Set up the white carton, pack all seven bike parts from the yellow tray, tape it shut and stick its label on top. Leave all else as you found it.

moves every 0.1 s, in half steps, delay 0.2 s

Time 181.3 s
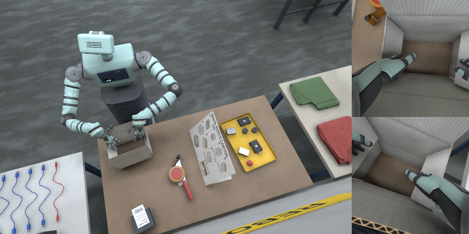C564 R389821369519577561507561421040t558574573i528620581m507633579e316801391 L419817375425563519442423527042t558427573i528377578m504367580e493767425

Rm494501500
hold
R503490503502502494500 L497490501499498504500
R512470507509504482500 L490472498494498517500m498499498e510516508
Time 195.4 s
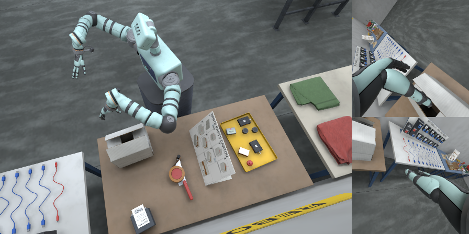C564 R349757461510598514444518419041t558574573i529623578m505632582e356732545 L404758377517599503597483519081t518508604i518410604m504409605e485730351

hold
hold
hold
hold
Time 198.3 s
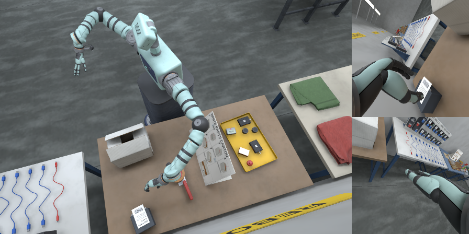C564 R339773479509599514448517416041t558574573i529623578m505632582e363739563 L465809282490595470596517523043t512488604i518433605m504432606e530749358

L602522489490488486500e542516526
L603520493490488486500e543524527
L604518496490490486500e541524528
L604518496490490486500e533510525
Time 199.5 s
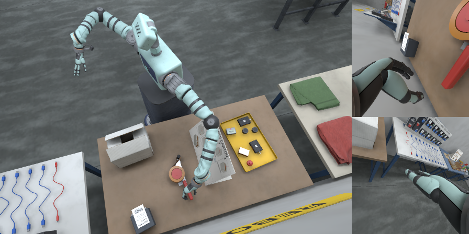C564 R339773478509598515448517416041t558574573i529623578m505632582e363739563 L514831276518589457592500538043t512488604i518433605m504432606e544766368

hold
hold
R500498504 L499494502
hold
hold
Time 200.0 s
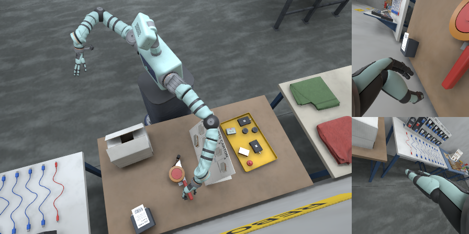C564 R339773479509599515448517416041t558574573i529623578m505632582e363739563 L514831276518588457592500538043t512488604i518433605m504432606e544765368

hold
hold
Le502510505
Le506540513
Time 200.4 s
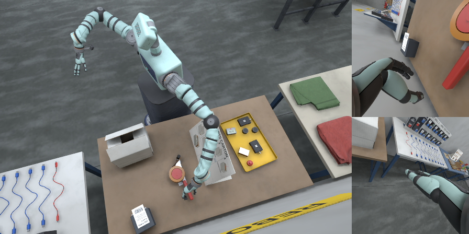C564 R339773479509599515448517416041t558574573i529623578m505632582e363739563 L514830276518588457592500538043t512488604i518433605m504432606e544765368

Le504566518
Le496578522
Le483584517
Le470586517
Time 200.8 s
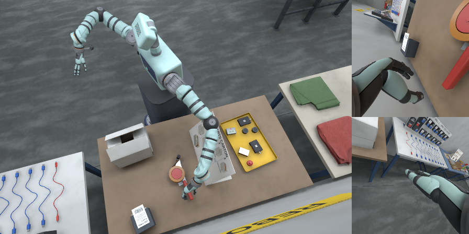C564 R339773479509599515448517416041t558574573i529623578m505632582e363739563 L514830276518589457592500538043t512488604i518433605m504432606e544778372

Le456584509
L501496503498500499500e443578504
Le430572500
Le442548496
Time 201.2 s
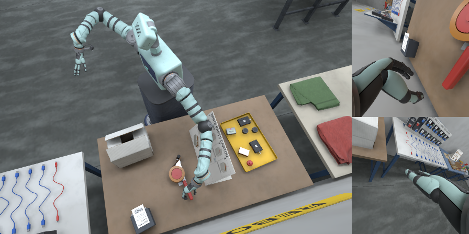C564 R339773479509599515448517416041t558574573i529623578m505632582e363739563 L514830276517588457593500538043t512488604i518433605m504432606e535796374

hold
hold
hold
hold
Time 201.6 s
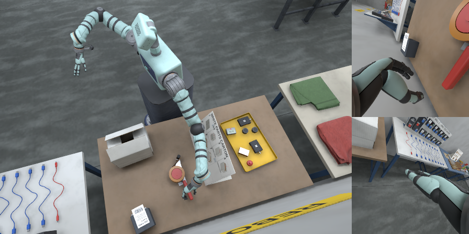C564 R339773479509599515448517416041t558574573i529623578m505632582e363739563 L514831277518588457592500538043t512488604i518433605m504432606e528802373

L505538504500498500500
L508578507
L508588507
L508582507500498500500
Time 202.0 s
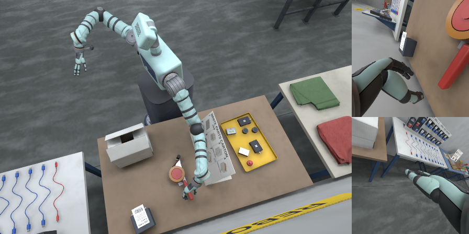C564 R339773479509599515448517416041t558574573i529623578m505632582e363739563 L515839277518588457592500539043t512488604i518433605m504432606e526805375

L506568507
L505552504
L503542503
L501532503
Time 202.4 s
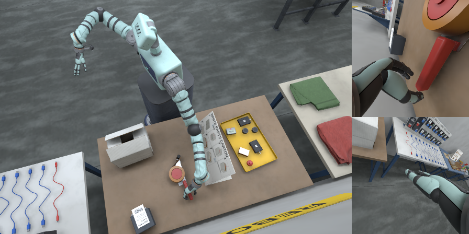C564 R339773479509599515448517416041t558574573i529623578m505632582e363739563 L516856278518589457592500539043t512488604i518433605m504432606e522807375

L499514502
hold
L501496503
hold
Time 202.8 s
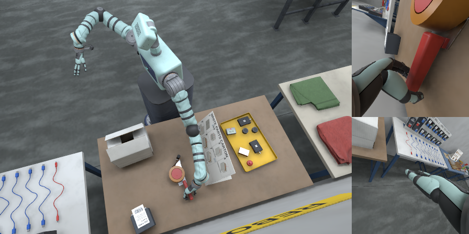C564 R339773479509599515448517416041t558574573i529623578m505632582e363739563 L516860278518588457592500540043t512488604i518433605m504432606e521808374

Lt500496500i500503500m500504499
Lt500494500i500505500m500506499
hold
L501498503t500496500i500504500m500505500
Lt500496500i500504500m500504500
Li500504500m500504500
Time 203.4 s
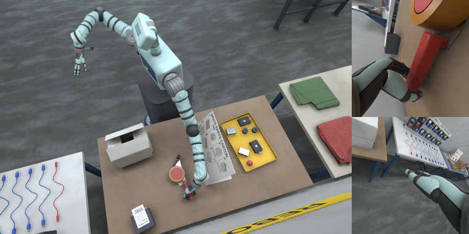C564 R339773479509599515448517416041t558574573i529623578m505632582e363739563 L516860278518588457592500540034t512483604i518437605m504438605e521808374

Lt500497500i500504500m500504500
Lt500497500i500504500m500504500
Lt500496500i500504500m500504500
Li500504500m500504500
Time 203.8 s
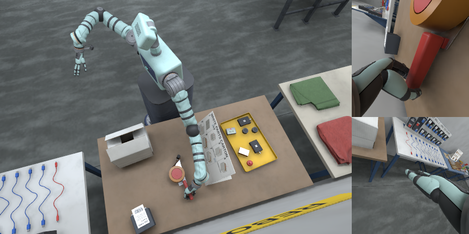C564 R339773479509599515448517416041t558574573i529623578m505632582e363739563 L516861278518588457592500540025t512480604i518442605m504442605e521808374

Lt500496500i500504500m500505500
Lt500501500i500504500m499500500
Lt501494498i500503499m500501499
Lt502480493i499511496m500506497
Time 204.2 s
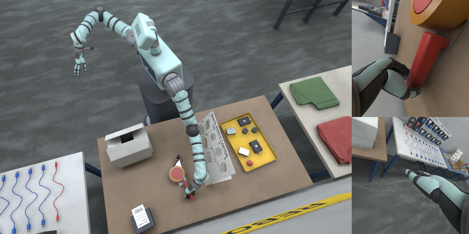C564 R339773479509599515448517416041t558574573i529623578m505632582e363739563 L516861278518588457592500540020t512479605i518446605m503446605e521808374

Lt504468486i499518492m500510496
Lt504467485i499521491m500511496
Lt504467485m500512495
L499494502i500521491m501512495
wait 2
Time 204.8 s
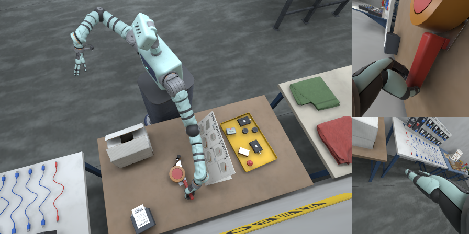C564 R339773479509599515448517416041t558574573i529623578m505632582e363739563 L516861278518589457592500539016t511475604i515447605m503447605e521808374

hold
hold
hold
hold
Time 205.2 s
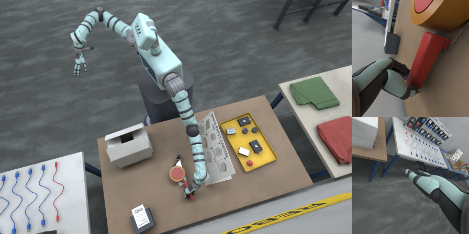C564 R339773479509599515448517416041t558574573i529623578m505632582e363739563 L516861278518588457592500540016t512475604i518447605m504447605e521808374

L502490501
L504466495504500501500
L506440489508500503500
L506432489508500503500
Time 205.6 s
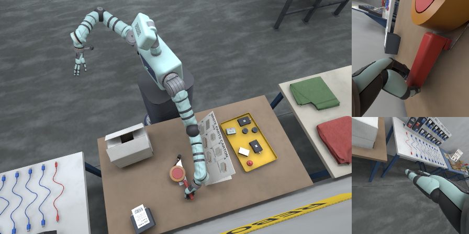C564 R339773479509599515448517416041t558574573i529623578m505632582e363739563 L516859278518589458592500540016t512475604i518447605m504447605e521807373

L505432493507500505500e504476482
L504416495511500506500
L503398499514500507500
L499392508516500508500
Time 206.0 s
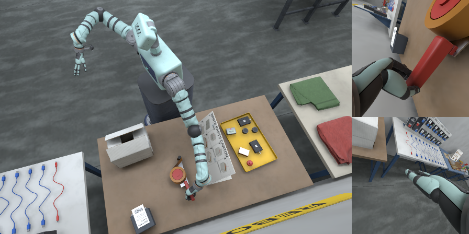C564 R339773479509599515448517416041t558574573i529623578m505632582e363739563 L517845276516592463592500540016t512475604i518447605m504446605e523800369

L493388519516500508500
L489390530518500509500
L485396541518500509500
L477406556520500510500t506468485i498522490
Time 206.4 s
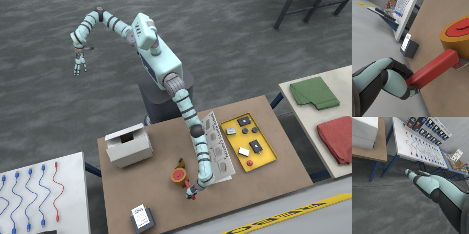C564 R339773479509598515448517416041t558574573i529623578m505632582e363739563 L516823278511596474592500540016t512475604i518447605m504446605e529792367

L472416571520500510500
L468432582520500510500
L465442589520502510500
L463448593518502509500
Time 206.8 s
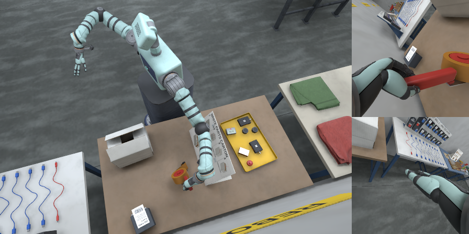C564 R339773479509598515448517416041t558574573i529623578m505632582e364739563 L510804291506599487591500540016t512475604i521447605m504447605e537788371

L462450586516502508500e537488527
L463436553512504507500t506467484
L458422514505510504500
L434442488501522503500
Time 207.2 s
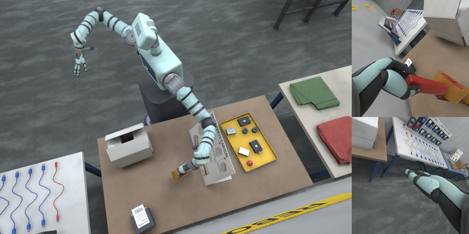C564 R340773479509598515448517416041t558574573i529623578m505632582e363739563 L502794309502600498592499539016t512475604i521447605m504447604e545784375

L409470475499532502500
L399478473496534500500e435470444
L397472479493534502500t507467484i495522489
L398458488495530502500
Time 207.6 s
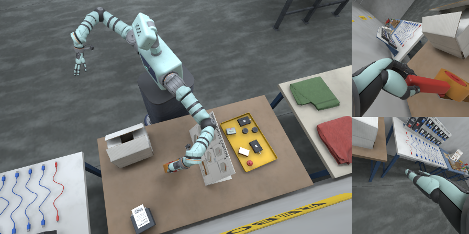C564 R339773479509599515448517416041t558574573i529623578m505632582e363739563 L486784306501600498598499522016t512475604i521447605m504447605e535774363

L403446496495526502500
L411432505493522502500
L417422510493516502500e438454473
L426414515495510502500
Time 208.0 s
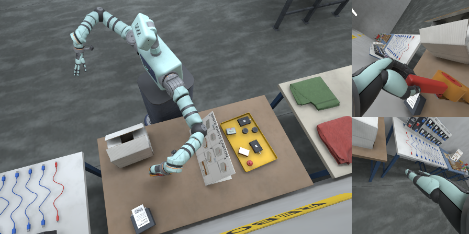C564 R339773479509598515448517416041t558574573i529623578m505632582e364739564 L464776302501600494600499500016t514476604i521447605m504447604e522763354

L433408520495508502500
L440404525495506502500
L445402529
L448400532497500503500
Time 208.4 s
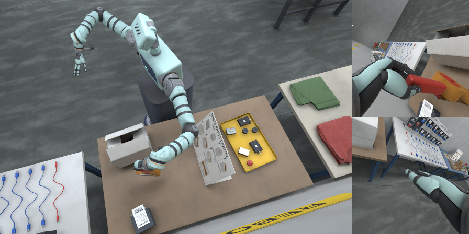C564 R339773479509598515448517416041t558574573i529623578m505632582e364739564 L448757304500599490600499492016t514476604i521447605m504447604e509751350

L451400535495498502500
L452400538495498502500i496523489m500510496
L451402539497498503500
L449404545
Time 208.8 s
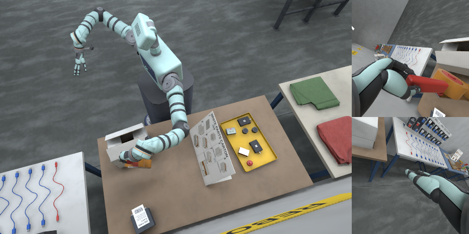C564 R339773479509598515448517416041t558574573i529623578m505632582e364739564 L436737310500599487600499493016t514476604i521447605m504447604e496740349

L448406549497498503500i501522490
L446412554
R502496501498502499500 L445418561499498502500
R507488486488506491500 L441430568499500502500t499468484m501506498
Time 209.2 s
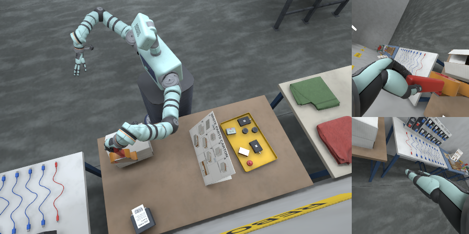C564 R339773479509598515448517416041t558574573i529623578m505632582e364739564 L426719318500599485600500494015t518475604i514447605m503450604e485730351

R513480471476510485500 L437442573499504502500
R514478462471510481500 L435456578502506501500t497469484
R515478461471510481500 L433468582504508501500
R515478461471512481500 L436484585504508501500t496469485i504524490m501507497e449496524
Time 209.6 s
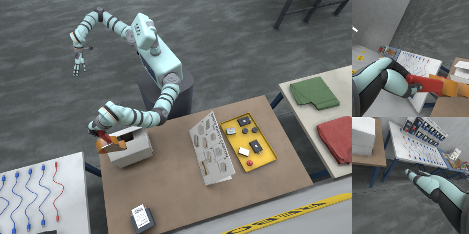C564 R341771474518598502445512417041t558574573i529623578m505632582e363740563 L410704334500599485600499493014t519474604i513446605m503450604e469716360

R516478461472512479500 L439496588504510501500
R516478461472512479500 L444508588504514501500t496469485i503525489
R516478461471512481500 L448516589506514502500
R516480461471512481500 L451524591506514500500t499469485m500511496
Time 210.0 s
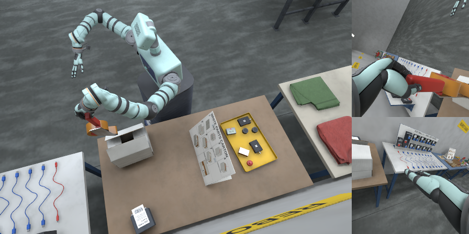C564 R344767465531593482440505420041t558574573i529623578m505632582e362741562 L396702351499599487599499487015t517474604i515445605m504448605e461715363

R516480461471512481500 L453528591506516500500
R516480461471512481500 L458532591506516500500t505469485i499523489m500513494
R516480463473512481500 L466532586506516500500
R513488477483506489500 L482518553504510500500
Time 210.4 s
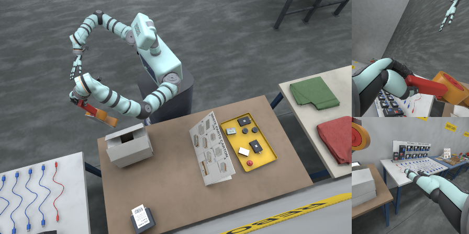C564 R348762454543580457432497427041t558574573i529623578m505632582e361745561 L382709373498600491597500475016t507474604i518447605m504445606e452720366

L498502516
Lt509468484i497520490
R504496500500502500500 L507496498
Lt511468484
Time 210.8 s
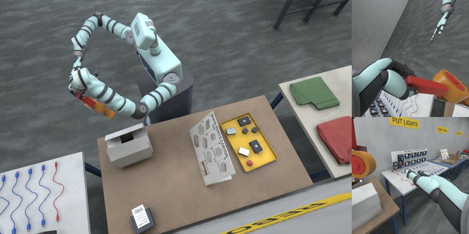C564 R349760450546571448429495430041t558574573i529623578m505632582e360746561 L378713383498600493595500469015t507475604i520448605m505445605e449722366

R502498501500500500500
L502494501
hold
hold
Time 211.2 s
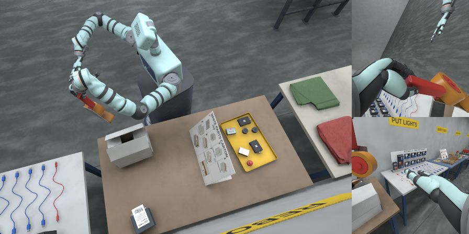C564 R349760450546571447429495430041t558574573i529623578m505632582e360746561 L378713382498600493595500469016t510475604i519448605m505446605e449722366

hold
R504496500 L507496498
R507496498 L509496499t509468484i497522490
hold
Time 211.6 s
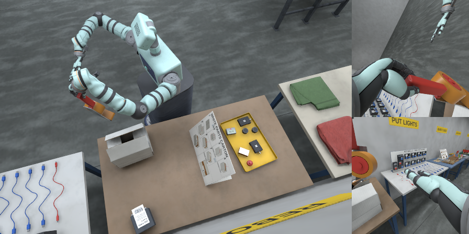C564 R349760450546571447429495430041t558574573i529623578m505632582e360746561 L378713382498600493595500469016t511475604i519447605m505446605e449722366

R504496500
hold
hold
R508488484488504491500 L494516540503508499500
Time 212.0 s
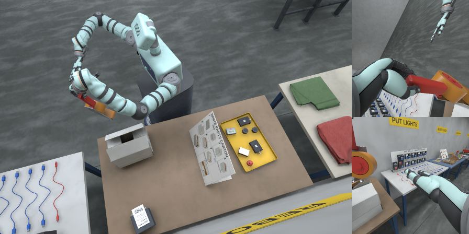C564 R350760449546571447429495430041t558574573i529623578m505632582e360746561 L379713382498600493595500469016t513475604i521447605m505447605e450722366

R515482465477510483500 L481536580505514498500e464534512
R517482459471512481500 L478544594507516498500i496523489m499511496e458538514
R517482459471512481500 L479544597507518498500
R519480460471512481500 L480544595505518498500
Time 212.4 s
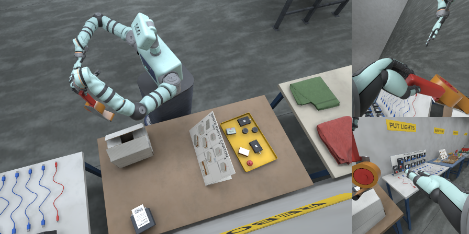C564 R352757444549561438425493434041t558574573i529623578m505632582e359748559 L376719394499600495593500463016t514475604i521447605m505447605e444727368

R520480458471512481500 L483544592505516498500
R520482456472512479500 L486538578506514500500
R522482457472512479500 L490528560506512500500
R520482456471512481500 L496514533t502467484m501507497
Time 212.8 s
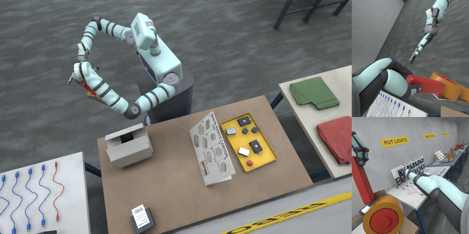C564 R355753434550538422418492443041t558574573i529623578m505632582e356754553 L370730415500600498587499451015t517475604i516446605m503449604e436733372

R520480456471512481500 L503500510
R520480456471512481500
R518482458473512481500 L505494498t500467484
R512488474483508487500
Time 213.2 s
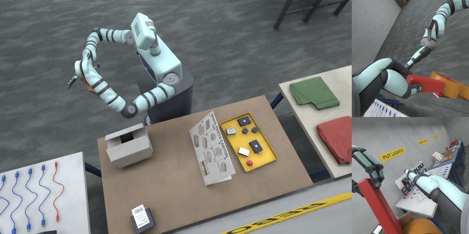C564 R359749425547512413413494452041t558574573i529623578m505632582e354775540 L369733421500600500585500448015t517475604i516446605m504449604e434735374

hold
hold
hold
hold
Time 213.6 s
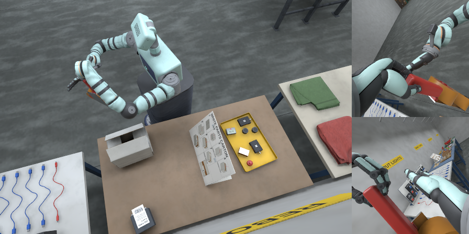C564 R360747420544499410410496456041t558574573i529623578m505632582e355783534 L369733420500600500585500448015t516475604i516446605m504448604e434735374

Rt516486499i493492509m499490510 Lt500468484
Rt525481492i491490512m499485515
Rt526477490i492493508m499485514
Rt522476486i496485511m499483512
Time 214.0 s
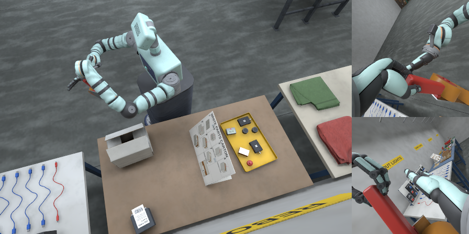C564 R360747420544499410410496456042t565568573i525619583m504627587e355783534 L369733421500600500585500448016t514475604i517446605m504448605e434735374

Rt517475487i499485511m499482510
Rt513473488i502484510m498482509 Lm500511496
Rt510472488i501483508m499481507
Rt506472488i500482507m500481505
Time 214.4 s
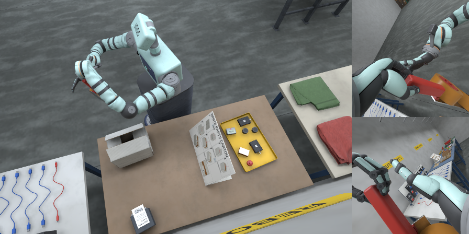C564 R360747420544499410410496456051t593540558i519601599m503605603e355783534 L369733421500600500585500448016t511475604i517446605m504446605e434735374

Rt503472487i499482505m500480503
Rt500476488i499481503m500480502
Ri499481502m501481500
Ri499482500m501481498
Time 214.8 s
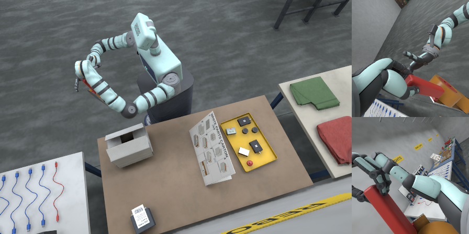C564 R360747420544499410410496456060t601507544i520578607m502581609e355783534 L369733420500600500585500448016t511475604i517446605m503446605e434735374

R507498498i499487499m501481496
R517500489504490495500i499494499m501484496
R528502483508478490500t500499500i499495498
R531502480510472489500i500495498m500495499
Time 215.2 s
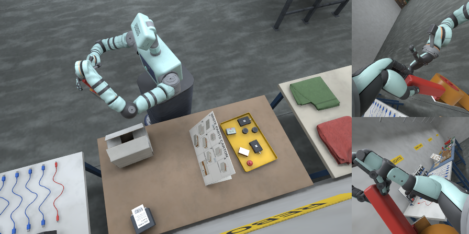C564 R361747420545500411411497455049t600496538i518557608m503557607e354782533 L369733421500600500585500448016t511475604i517446605m503446605e434735374

R534500478510474489500i500494498 Lt506469485m501512495
R540498479507486492500
R544496478
R540496479
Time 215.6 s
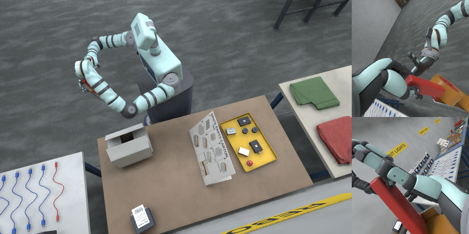C564 R368748415560501420420508440043t600495538i518551606m503550605e352774531 L369733421500600500585500448016t511475604i517446605m503446605e434735374

R532496482
R526496488
R520496492 L504494501
R512496496
